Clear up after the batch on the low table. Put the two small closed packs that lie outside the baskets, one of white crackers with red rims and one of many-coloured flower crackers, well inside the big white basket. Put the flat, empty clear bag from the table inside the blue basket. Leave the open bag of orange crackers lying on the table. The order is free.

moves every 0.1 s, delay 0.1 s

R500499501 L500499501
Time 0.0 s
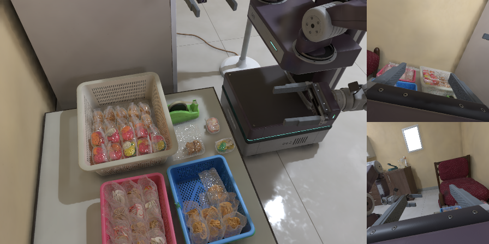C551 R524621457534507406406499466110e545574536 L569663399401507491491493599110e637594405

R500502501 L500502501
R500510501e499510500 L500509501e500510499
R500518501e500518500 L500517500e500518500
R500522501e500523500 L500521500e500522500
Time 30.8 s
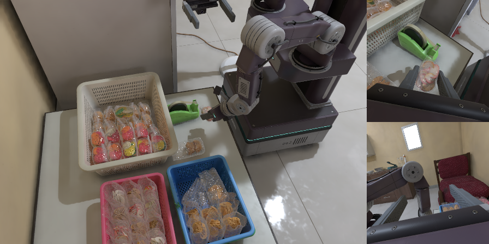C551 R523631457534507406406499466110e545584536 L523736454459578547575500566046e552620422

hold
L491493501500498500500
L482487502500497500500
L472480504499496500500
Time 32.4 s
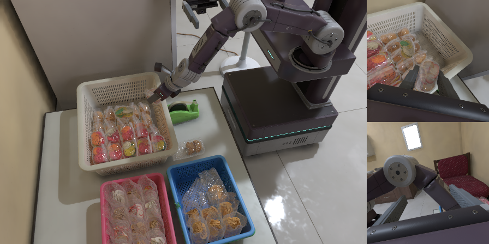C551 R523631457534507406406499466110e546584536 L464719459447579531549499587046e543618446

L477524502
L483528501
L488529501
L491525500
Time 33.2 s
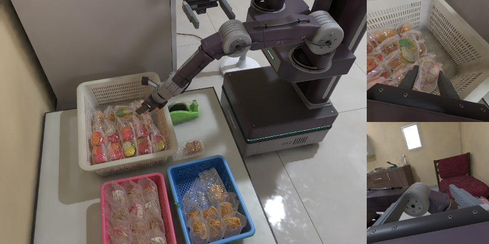C551 R523631457534507406406499466110e546584536 L454735459446579529548500588069e539639448

hold
hold
hold
hold
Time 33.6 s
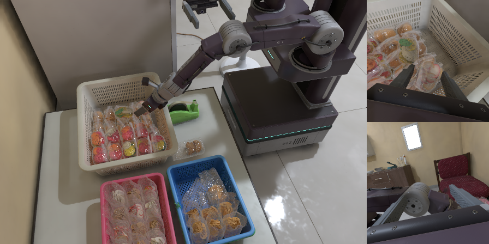C551 R523631457534507406406499466110e546584536 L455736459446579529548500588069e539639448

hold
hold
hold
L503489499
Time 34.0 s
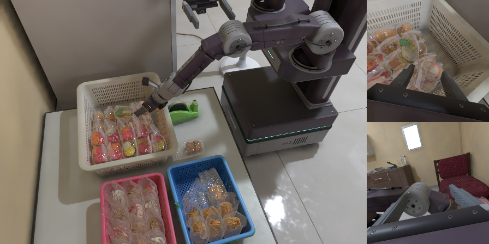C551 R523631457534507406406499466110e546584536 L455736459446579529548500588069e539639448

L506478498500501500500
L509466495
L513459494500501500506
L518455491
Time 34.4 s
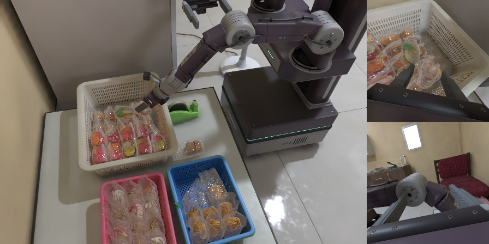C551 R523631457534507406406499466110e546584536 L458723457446579529548501587069e540626446

L523455488500501499523
L528458485
L532462484501501499512
L532468484501500500500
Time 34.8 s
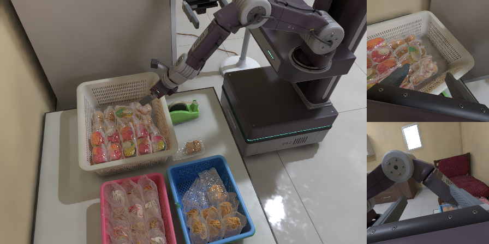C551 R523631457534507406406499466110e545584536 L468706452446579530549500587104e548607443

L529473485500499499506
L523479489500499499500
L516486493
L509493496
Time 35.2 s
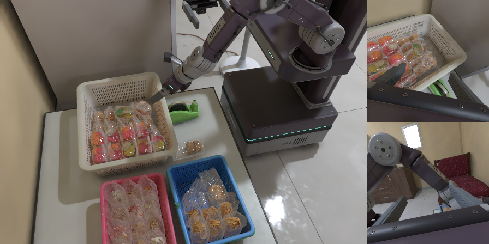C551 R523631457534507406406499466110e545584536 L478697447445578529547500588110e556597441

hold
hold
hold
hold
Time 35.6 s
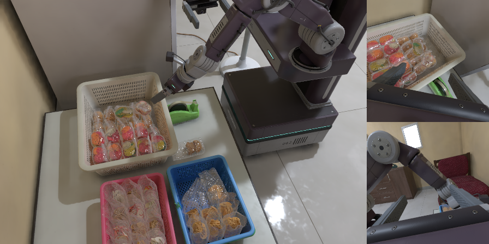C551 R523631457534507406406499466110e546584536 L479697446446579529548500588110e556596441

hold
L501499500
hold
hold
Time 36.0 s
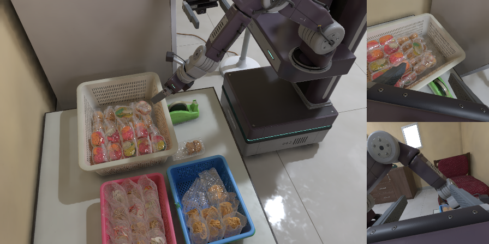C551 R523631457534507406406499466110e546584536 L479697446446579529548500588110e557596441

hold
hold
hold
hold
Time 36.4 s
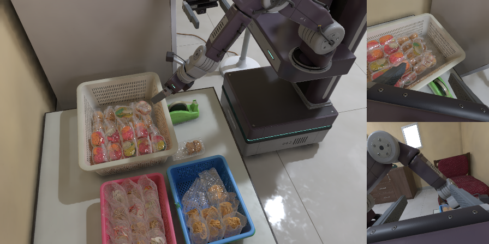C551 R523631457534507406406499466110e546584536 L479697446446579529548500588110e557596441

done
